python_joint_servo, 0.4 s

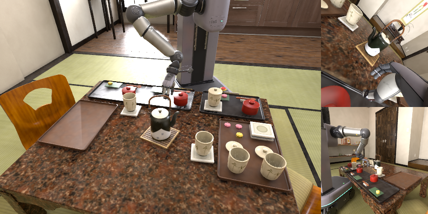R joints 47 89 76 132 5 69 -54, 291 -323 417, 0 0 -100, 69 -72 0, 39, tips 12 13 104, 20 65 105, 5 65 105, -8 34 55. Torso joints 447. Base. Camera 1159 -591 996, -79 20 -58, 26 97 -3
arm.servo_j([0.822, 1.550, 1.321, 2.296, 0.093, 1.202, -0.949])
arm.gripper.move(0.039)
arm.move_thumb(0.012, 0.013, 0.104)
arm.move_index(0.020, 0.065, 0.105)
arm.move_middle(0.005, 0.065, 0.105)
arm.move_ring(-0.008, 0.034, 0.055)
torso.move(0.447)
base.move(0.000, 0.000, 0.000)

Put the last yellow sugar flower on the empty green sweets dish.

arm.servo_j([0.888, 1.221, 1.445, 2.112, 0.227, 1.226, -1.195])
arm.gripper.move(0.040)
arm.move_index(0.020, 0.064, 0.105)
